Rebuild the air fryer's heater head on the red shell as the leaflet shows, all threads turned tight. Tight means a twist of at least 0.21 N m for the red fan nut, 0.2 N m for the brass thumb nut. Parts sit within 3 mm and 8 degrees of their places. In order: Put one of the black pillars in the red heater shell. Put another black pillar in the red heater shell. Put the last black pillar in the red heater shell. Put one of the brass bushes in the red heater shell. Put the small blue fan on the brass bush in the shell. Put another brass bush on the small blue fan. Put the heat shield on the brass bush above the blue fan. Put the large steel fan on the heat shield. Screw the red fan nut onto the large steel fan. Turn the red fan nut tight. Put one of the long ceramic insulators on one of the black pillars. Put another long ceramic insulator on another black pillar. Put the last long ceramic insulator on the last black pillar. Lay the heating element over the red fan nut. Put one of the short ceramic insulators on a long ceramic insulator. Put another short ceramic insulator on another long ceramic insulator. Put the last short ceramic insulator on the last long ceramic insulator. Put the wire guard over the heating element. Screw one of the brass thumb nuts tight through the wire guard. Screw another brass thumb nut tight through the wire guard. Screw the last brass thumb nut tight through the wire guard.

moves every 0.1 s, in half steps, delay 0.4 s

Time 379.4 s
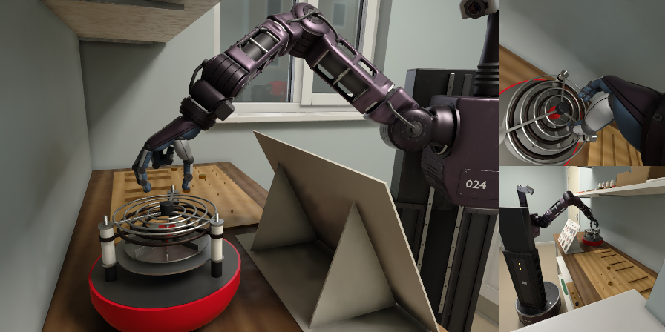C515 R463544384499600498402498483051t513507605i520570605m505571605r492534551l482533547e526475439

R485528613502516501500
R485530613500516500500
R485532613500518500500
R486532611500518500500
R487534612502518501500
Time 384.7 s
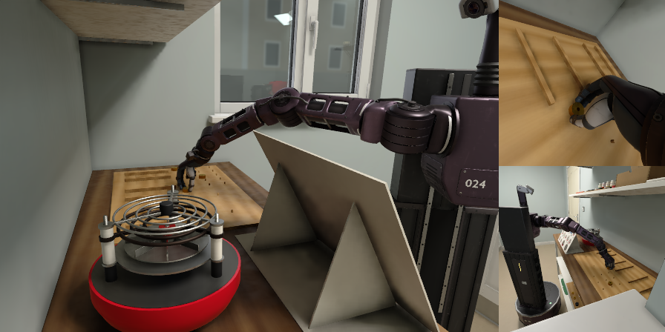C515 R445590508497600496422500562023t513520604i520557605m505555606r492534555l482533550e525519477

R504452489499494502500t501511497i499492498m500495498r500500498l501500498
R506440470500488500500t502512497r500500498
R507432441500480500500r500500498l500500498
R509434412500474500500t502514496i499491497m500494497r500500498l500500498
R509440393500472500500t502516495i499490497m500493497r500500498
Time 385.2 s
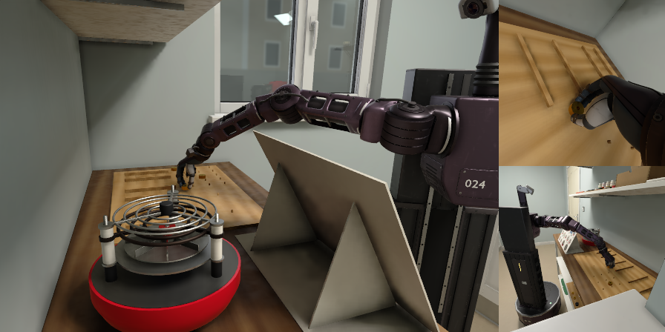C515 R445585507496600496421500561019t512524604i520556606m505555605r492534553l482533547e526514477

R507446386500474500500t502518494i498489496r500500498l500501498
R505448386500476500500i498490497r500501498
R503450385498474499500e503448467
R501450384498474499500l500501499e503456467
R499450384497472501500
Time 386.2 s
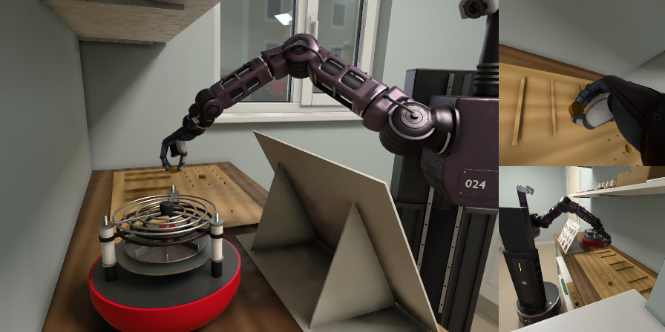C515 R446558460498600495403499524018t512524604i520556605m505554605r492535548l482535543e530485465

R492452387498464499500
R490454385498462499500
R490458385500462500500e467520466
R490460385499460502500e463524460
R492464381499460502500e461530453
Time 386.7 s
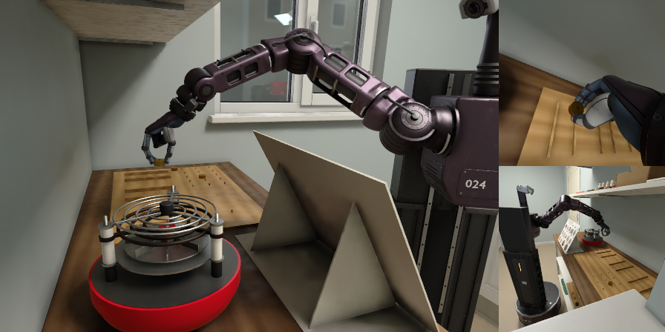C515 R444546433500600495400500496018t512524604i521556606m506554605r491535547l482535543e528484462

R492470379498458499500t504517494r500501499e457540447
R497480379500458500500
R499490377500458500500
R504500377499462502500
R507512378497464501500
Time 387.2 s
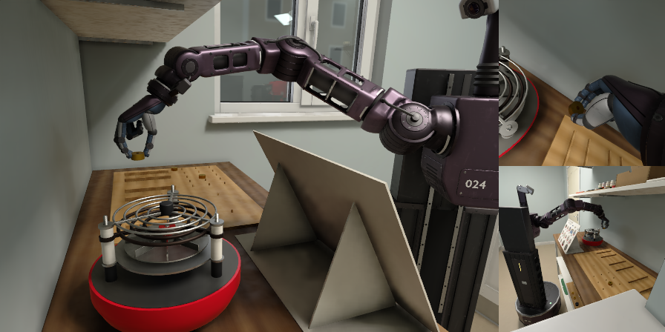C515 R441537405502600496407500463018t512524604i521556606m506554605r491536547l482535543e519490451

R513522386497464501500e475538418
R517534394498464499500t503517495i497488496e484532416
R517534411498468499500
R515530437497474501500
R510518465497482501500
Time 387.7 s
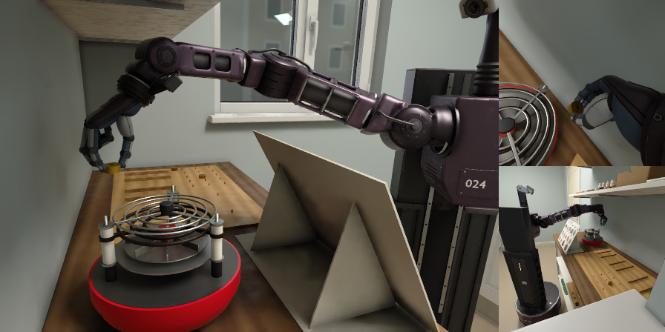C515 R442538376503600497424500435018t513524604i521556606m506554605r491536547l482535543e511500433

R507508485
Rt501512497i499491497m500497499
hold
hold
hold
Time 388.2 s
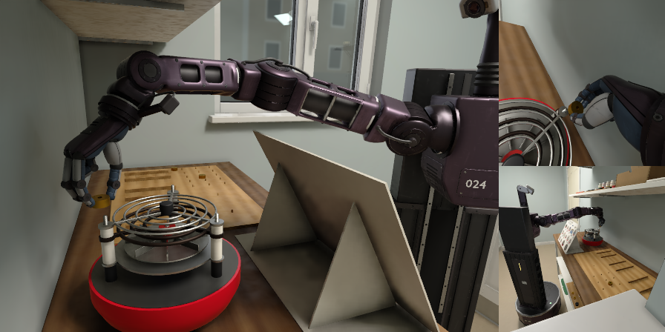C515 R444545362504600497438500422018t514524604i520556605m505553604r491536547l482535543e509504421

hold
R505496504
hold
R505498504
hold
hold
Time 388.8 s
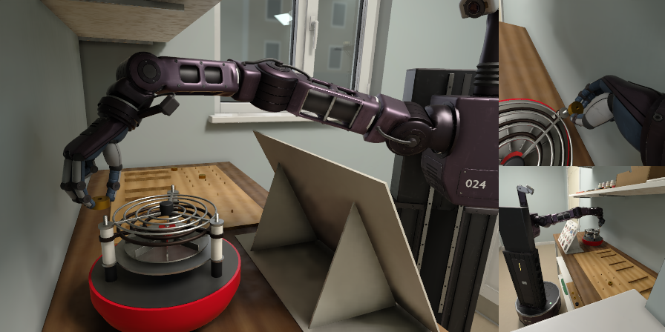C515 R444545362504600497438500422018t513523605i520555605m505554605r491536547l482535543e509504422

hold
R511504498
R518510496
R517514493
R510512497
R503512497
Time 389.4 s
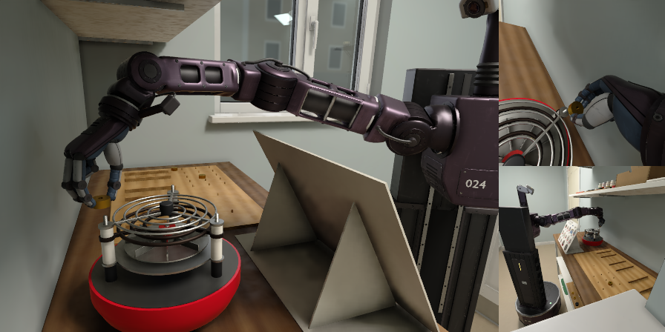C515 R444544362504600497438500422018t513523605i520555605m505554605r491536547l482535543e509504423

R499510497
R500508500
R504506501
hold
hold
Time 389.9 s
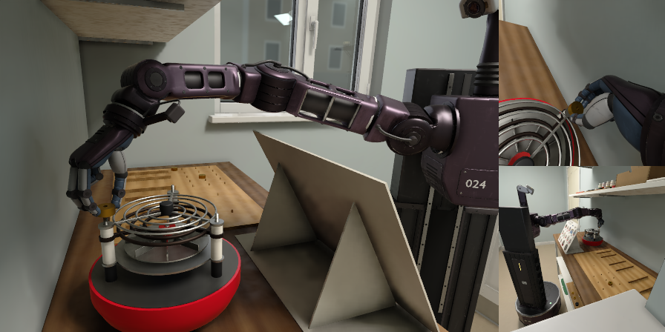C515 R446548361504600497438500422018t513523605i520555605m505554605r491536547l482535543e509505424

hold
R507504498t501510498i499494499m500498500
R506508500t500503500i500498500m500499500
R497508516t500499500i500501500m500501500
R488502530t501497500i500503500m500502500
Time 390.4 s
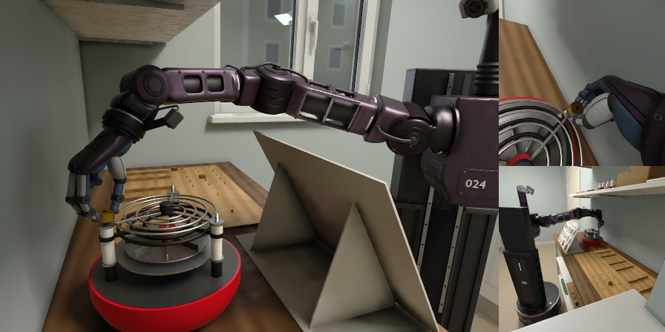C515 R446549361504600497438500422018t513523605i520555605m505553604r491536547l482535543e509506424

R479500518
R482498490i499498499m500502500
R516500459r500499501l500500501
R551500448i500499500m500501500
R559496476m500501500r500498505l500498504
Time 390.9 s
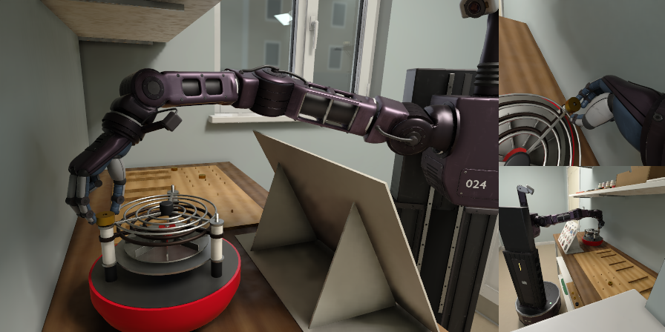C515 R443551364504600496438500422024t513521605i521560606m505555605r491536547l482535543e508508424

R542496508t505506499
R497502539
R458502549r500500503l500500502
R445502530r500500502l501500501
R465502497m499495499l501500501
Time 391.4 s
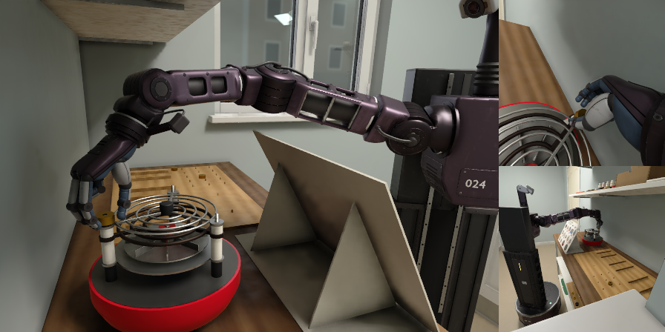C515 R450550358504600497438500422026t513519605i520558605m505557605r491534551l482533546e509505426

R513500460i499497499m500499500r500500501l501500501
R551498448r500500501l500500501
R561496476r500500501l500500501e503480541
R541496510t506506500r500500501l500500501e500494551
R497500539
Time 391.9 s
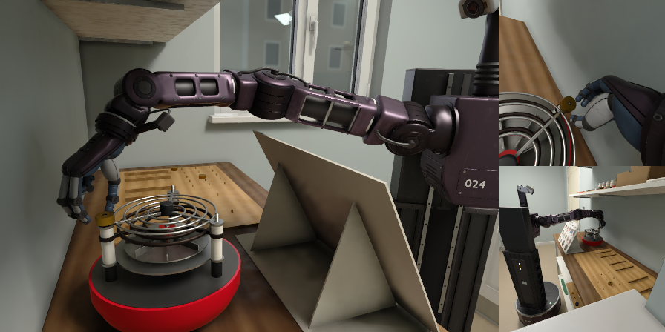C515 R443551361504600497438500422025t512520604i520558605m505557605r491534554l482533548e509508420

R458500549
R445502530m499497499
R463502498i499498500m499495498
R511500461m500499500
R551498450
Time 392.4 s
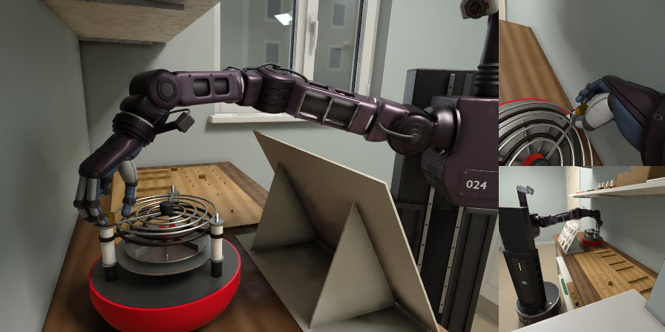C515 R447550362504600496438499421027t513521604i521560605m506562606r492534555l482533549e508507427

R561496476t501500500
R544498508
R496502537
R456502549
R445502530
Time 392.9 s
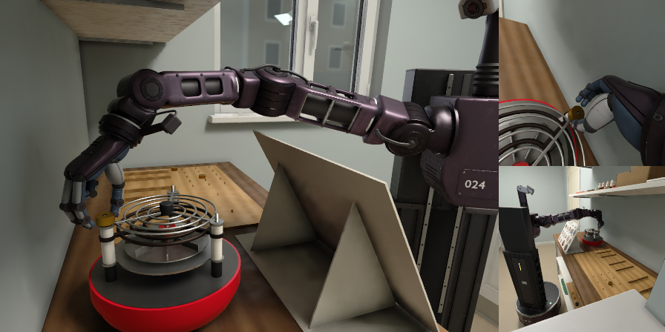C515 R448551358504600497438500422027t511518604i520558605m506558605r492534555l482533550e509506424

R465502497m499495498
R513498462m499499499
R551498450
R559496476
R542498508t506506500e500494551
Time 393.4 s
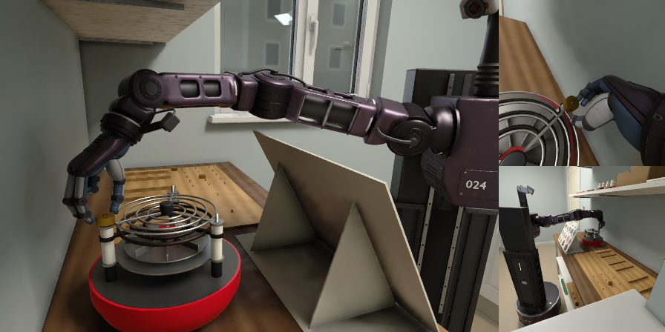C515 R442551363505600497438500422025t513520604i520559605m506558605r492534555l482533550e508509421

R495500539e497512535
R458502549t500501500e497520501
R447502531m500496500
R465502497
R513498462m500499500
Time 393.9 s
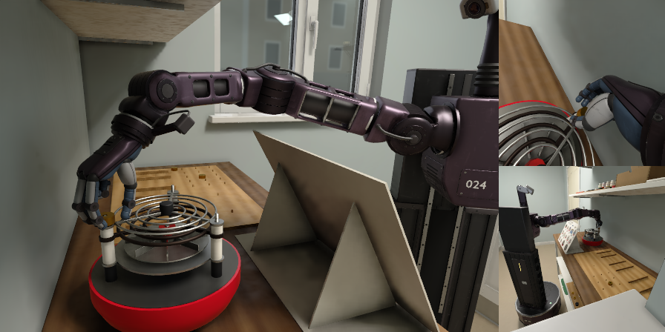C515 R450550360504600496438499421026t513521604i520558605m505561606r492534555l482533550e509507428

R551498450
R559496476
R542498508t507505500
R496502537
R458502549t501501500
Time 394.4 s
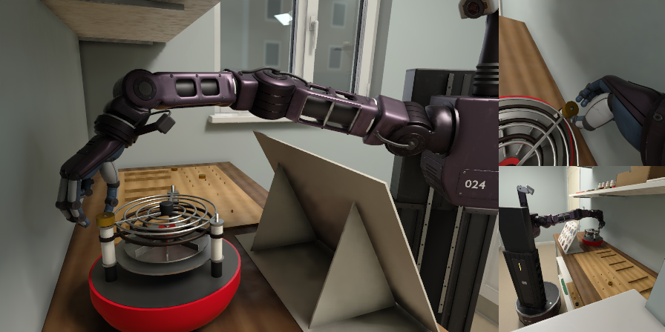C515 R445551359504600497438500422029t507516604i520558605m505558605r492534555l482533550e509507421

R447502531
R462502500m500495499
R503498480m500499500
R532498479
R535496491
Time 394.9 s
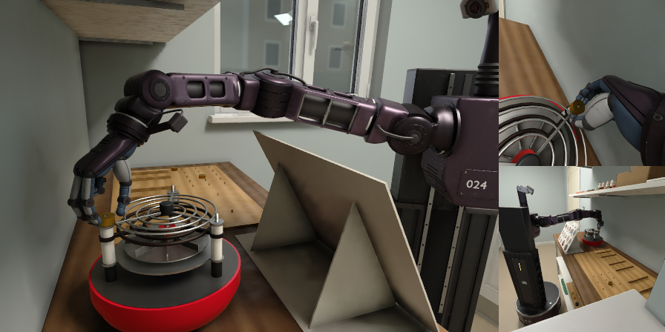C515 R444551364504600496438500422026t513521604i520561606m505559605r492534555l482533550e508509425

R520498498t502501500
hold
hold
hold
R494500517
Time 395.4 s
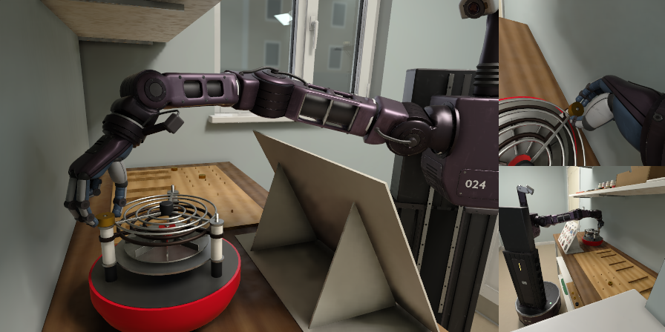C515 R446551361504600496438500422025t513520605i520558605m505558605r492534555l482533550e508508424

R485500531
R477498518
R484498490
R515498461
R548500451e505480504
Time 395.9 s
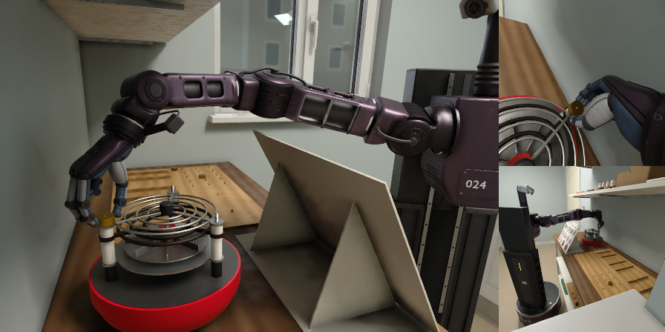C515 R444551363504600496438500422025t513521605i520560606m505558605r492534555l482533550e508509425

R556498477
R540498507t507506500
R497500535
R459500545t500501500
R450500529
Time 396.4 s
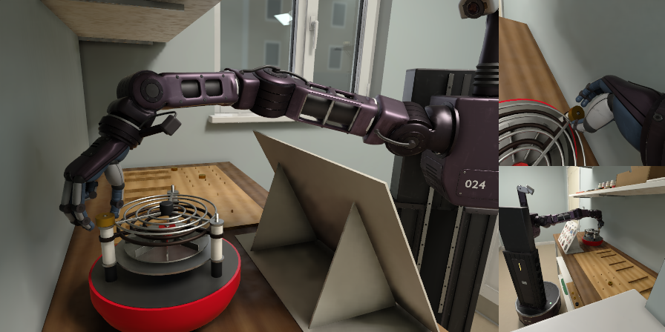C515 R448551358504600497438500422028t511517605i520558605m505558605r492534555l482533550e509506423

R469500498
R514500465
R548498451
R556498477
R538498506t507505500
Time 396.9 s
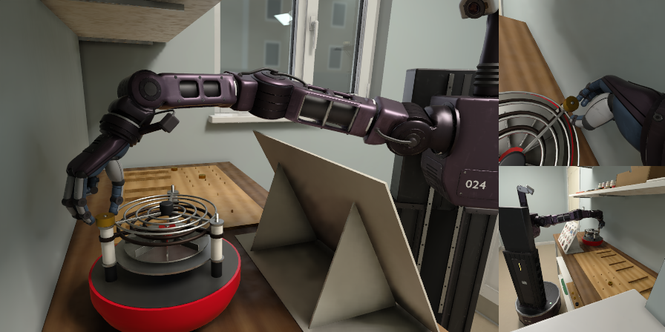C515 R442551363505600497438500422025t513521605i520558605m505558605r492534555l482533550e508509421

R497502535
R461500546t501501500
R451500528
R467500497
R512500464
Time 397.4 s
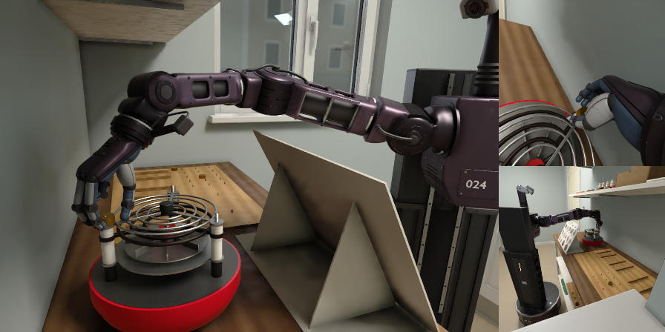C515 R449551360504600496438499422026t513520605i520558605m506561606r492534555l482533550e508508427

R550498453
R556496477t501501500
R538498506e499498546
R497502535
R461500546
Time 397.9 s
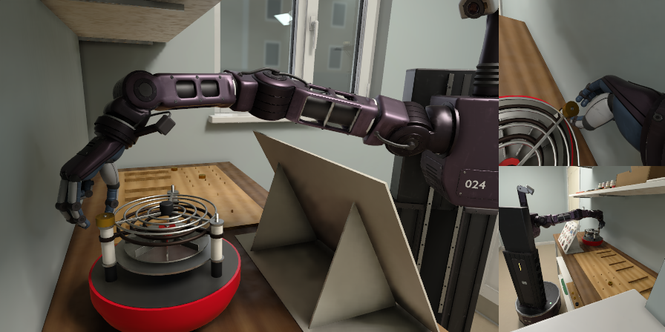C515 R447551358504600497438500422029t509516605i520558605m505558605r492534555l482533550e509508422

R451500528
R467500497m500496499
R512500464m500499500
R550498453
R556496477
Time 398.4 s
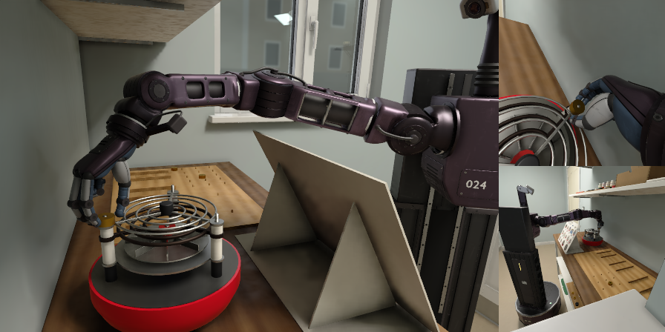C515 R444551363504600496438500422026t513521605i520560606m505559606r492534555l482533550e508509425

R540498507t507505500
R495502534
R459502545t501501500
R451502528t499500500
R469500498m500497499
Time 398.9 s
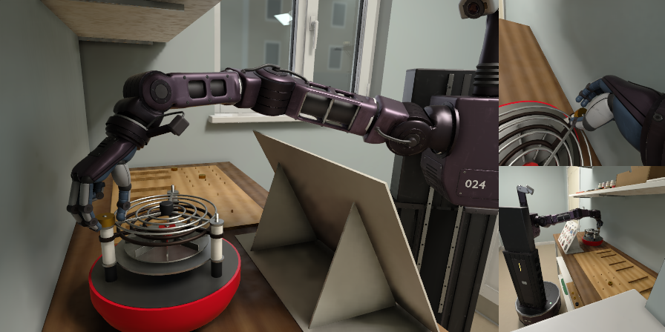C515 R450551359504600496438500422026t513520605i520558605m506559606r492534555l482533550e509507426

R512498464
R550498453
R556496477
R541498503t507505500
R504502518t504504499
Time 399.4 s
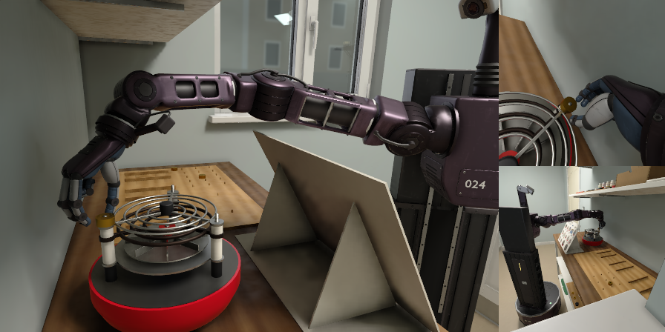C515 R443552361504600497438500422025t512520605i520558605m506558605r492534555l482533550e508509420

R477502518t501501500
R475500511
R490498503
hold
hold
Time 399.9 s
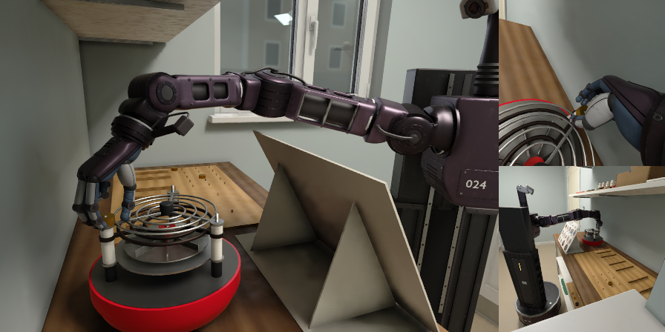C515 R448552360504600497438500422025t513521604i520558605m506559606r492534555l482533550e508509426

Rt499502499
R499498510
R492498525
R483498524
R481498506
R499498478t500499501
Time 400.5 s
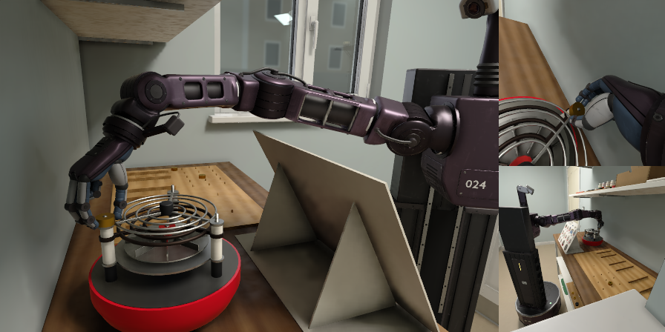C515 R446552360504600497438500422025t513520605i520558605m506558605r492534555l482533550e508509424

R534498455
R553498463
R549498491t505503500e500494544
R518500521t506506499
R476500540t502502499
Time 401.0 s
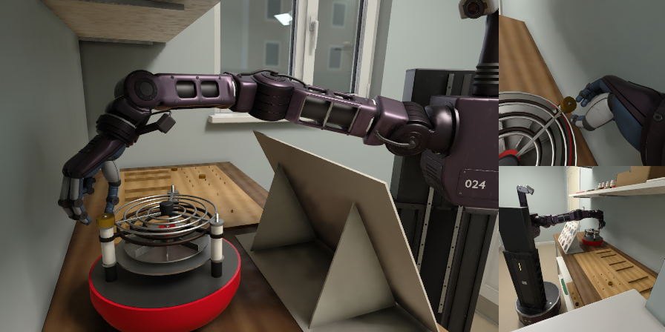C515 R444552360504600497438500422027t508518605i520558605m506558605r492534555l482533550e508508421

R456502538
R459500514t499499500m499496499
R491498482
R534498457
R555498464
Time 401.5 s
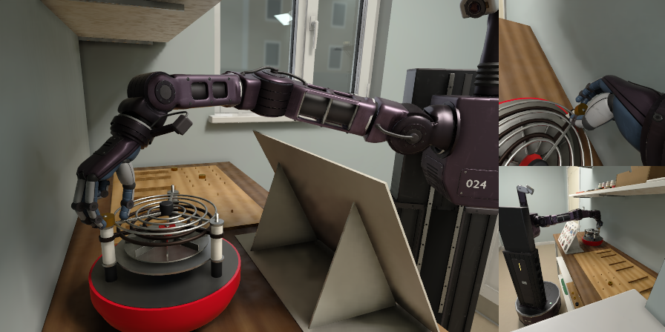C515 R446551362504600496438500422026t513521604i520560606m506560606r492534555l482533550e508509426

R549498491t504503500
R516500520t505505500
R476500540t501502500
R454500537
R459500514
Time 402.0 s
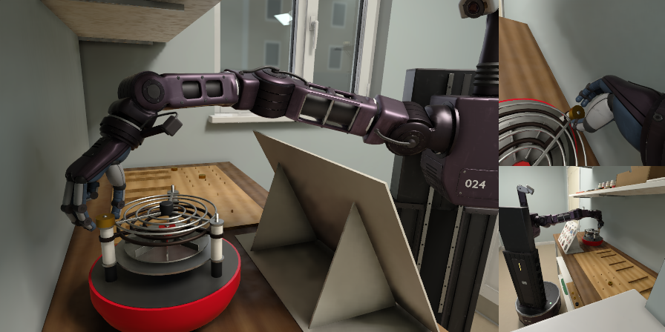C515 R448551358504600497438500422027t511518605i520558605m505558605r492534555l482533550e508507425

R491500482
R534498457
R553496463
R547496491
R516500520t505505500
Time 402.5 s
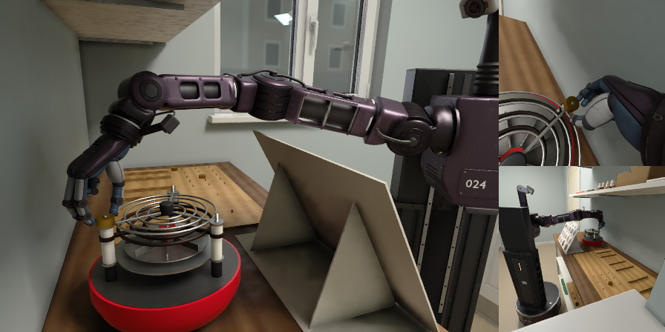C515 R442552363504600497438500422024t513521604i520558605m505558605r492534555l482533550e508509421

R475502542t501502500
R456500538
R460498512
R489500490
R519500481t500499500
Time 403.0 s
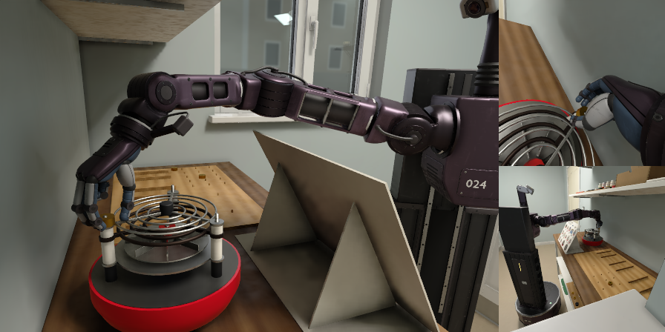C515 R449551360504600496438500422026t513521605i520558605m505561606r492534555l482533550e508510427

R532500486
R525498496t501500500
hold
hold
hold
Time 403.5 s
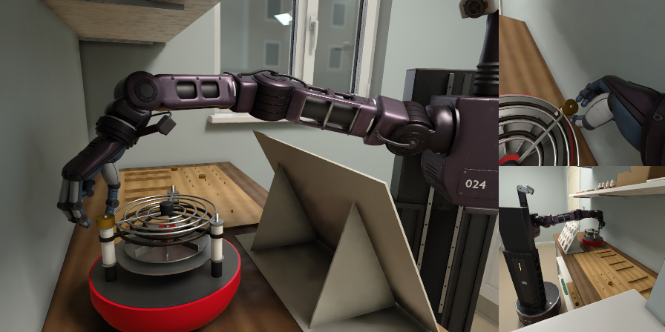C515 R445552361504600497438500422025t512520605i520558605m505558605r492534555l482533550e508509424

hold
Rt500506500i500495500m500495500
hold
Rt500501500i500495500m500495500
Rt502516495i499493498m500494497r500500499
R503500499t504530487i498487495m499488493r500500497l500500498
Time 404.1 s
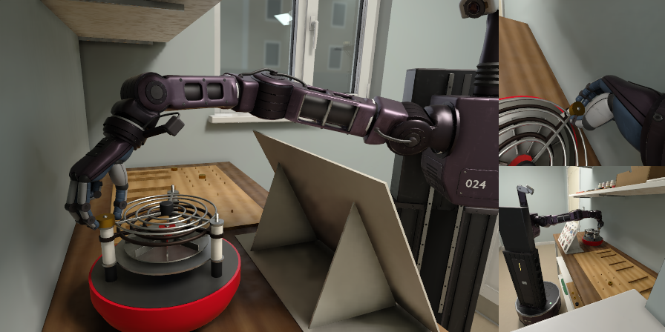C515 R446552361504600497438500422024t513521605i520558605m505558605r492534555l482533550e508509425

Rt504535483i498484493m499486492l501500498
Rt504533485i498485494m500487494
Rt505535482i497483493m500486493r500500498l501501498
Rt505534483i497484494r500500498
Rt505532485i497485494m500487494r500500498l500500498
